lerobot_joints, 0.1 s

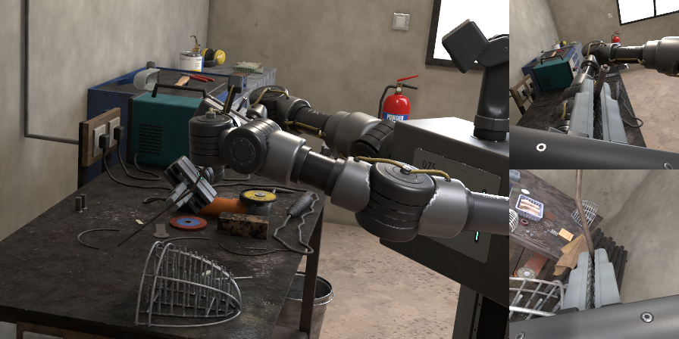R joints -31 94 13 123 8 7 36, 528 -358 219, 74 65 -15, 54 -45 71, 4. L joints 96 -12 -76 46 -17 74 -121, 467 -245 427, -70 -72 4, -66 61 -43, 4. Torso joints 639. Camera 1280 993 728, -55 -79 -27, -83 55 8
{"right_j1.pos": -30.8, "right_j2.pos": 93.6, "right_j3.pos": 12.5, "right_j4.pos": 122.5, "right_j5.pos": 7.7, "right_j6.pos": 7.3, "right_j7.pos": 35.5, "right_grip.pos": 4, "left_j1.pos": 96.5, "left_j2.pos": -12.3, "left_j3.pos": -76.3, "left_j4.pos": 46.3, "left_j5.pos": -17.5, "left_j6.pos": 74.3, "left_j7.pos": -120.7, "left_grip.pos": 4, "t1.pos": 638.7}

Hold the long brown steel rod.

{"right_j1.pos": -30.9, "right_j2.pos": 93.6, "right_j3.pos": 12.5, "right_j4.pos": 122.4, "right_j5.pos": 7.8, "right_j6.pos": 7.4, "right_j7.pos": 35.5, "right_grip.pos": 18, "left_j1.pos": 96.5, "left_j2.pos": -12.3, "left_j3.pos": -76.3, "left_j4.pos": 46.3, "left_j5.pos": -17.5, "left_j6.pos": 74.4, "left_j7.pos": -120.7, "left_grip.pos": 0, "t1.pos": 638.7}
